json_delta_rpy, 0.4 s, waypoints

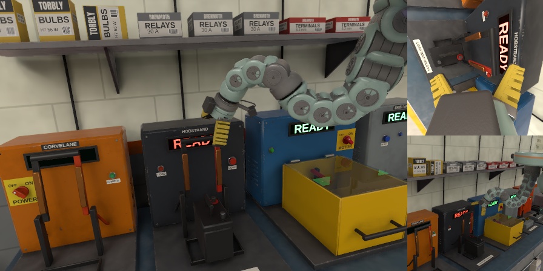R 506 343 393, 45 34 -83, 87 4 49, 87. Camera -189 500 562, 95 -18 -24, -20 -98 -6

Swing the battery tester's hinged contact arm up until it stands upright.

{"done": true}
